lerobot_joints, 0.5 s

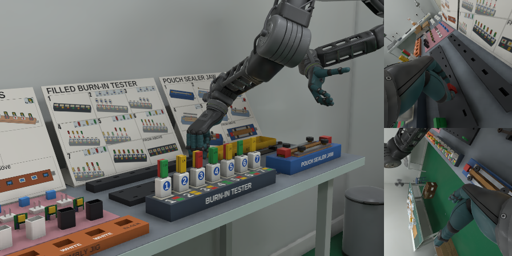R joints -53 16 -16 126 63 -88 18, -13 -21 257, -84 54 2, 38 62 -68, 96, tips 15 -12 123, 21 106 124, 4 106 125, -13 107 122. L joints 3 35 -54 98 -9 -91 123, 340 258 56, 0 -1 -100, -38 -92 0, 12, tips 15 -28 124, 16 -66 125, 6 -43 74, -10 -40 66. Torso joints 594. Base. Camera -150 1523 391, 37 -91 -18, -93 -37 0
{"right_j1.pos": -52.7, "right_j2.pos": 15.8, "right_j3.pos": -16.0, "right_j4.pos": 126.0, "right_j5.pos": 62.6, "right_j6.pos": -87.8, "right_j7.pos": 18.3, "right_grip.pos": 100, "right_thumb_x.pos": 14.9, "right_thumb_y.pos": -12.1, "right_thumb_z.pos": 123.1, "right_index_x.pos": 21.1, "right_index_y.pos": 105.7, "right_index_z.pos": 124.2, "right_middle_x.pos": 3.9, "right_middle_y.pos": 106.4, "right_middle_z.pos": 125.3, "right_ring_x.pos": -12.5, "right_ring_y.pos": 106.7, "right_ring_z.pos": 121.6, "left_j1.pos": 2.6, "left_j2.pos": 34.8, "left_j3.pos": -53.7, "left_j4.pos": 98.3, "left_j5.pos": -8.6, "left_j6.pos": -91.2, "left_j7.pos": 123.4, "left_grip.pos": 13, "left_thumb_x.pos": 15.0, "left_thumb_y.pos": -27.5, "left_thumb_z.pos": 123.7, "left_index_x.pos": 15.5, "left_index_y.pos": -65.9, "left_index_z.pos": 124.8, "left_middle_x.pos": 6.5, "left_middle_y.pos": -43.3, "left_middle_z.pos": 73.8, "left_ring_x.pos": -9.8, "left_ring_y.pos": -40.2, "left_ring_z.pos": 65.7, "t1.pos": 593.6, "forward.pos": 0.0, "left.pos": 0.0, "turn_left.pos": 0.0}

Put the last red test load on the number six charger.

{"right_j1.pos": -52.7, "right_j2.pos": 15.8, "right_j3.pos": -16.0, "right_j4.pos": 126.0, "right_j5.pos": 62.6, "right_j6.pos": -87.8, "right_j7.pos": 18.3, "right_grip.pos": 100, "right_thumb_x.pos": 14.9, "right_thumb_y.pos": -12.0, "right_thumb_z.pos": 123.1, "right_index_x.pos": 21.1, "right_index_y.pos": 105.6, "right_index_z.pos": 124.2, "right_middle_x.pos": 3.9, "right_middle_y.pos": 106.3, "right_middle_z.pos": 125.3, "right_ring_x.pos": -12.6, "right_ring_y.pos": 106.7, "right_ring_z.pos": 121.6, "left_j1.pos": 2.6, "left_j2.pos": 34.4, "left_j3.pos": -53.9, "left_j4.pos": 97.2, "left_j5.pos": -9.0, "left_j6.pos": -90.3, "left_j7.pos": 123.7, "left_grip.pos": 0, "left_thumb_x.pos": 16.2, "left_thumb_y.pos": -37.0, "left_thumb_z.pos": 121.6, "left_index_x.pos": 17.0, "left_index_y.pos": -55.9, "left_index_z.pos": 122.8, "left_middle_x.pos": 6.4, "left_middle_y.pos": -43.3, "left_middle_z.pos": 70.7, "left_ring_x.pos": -10.0, "left_ring_y.pos": -40.7, "left_ring_z.pos": 62.8, "t1.pos": 593.6, "forward.pos": 0.0, "left.pos": -0.1, "turn_left.pos": 0.0}
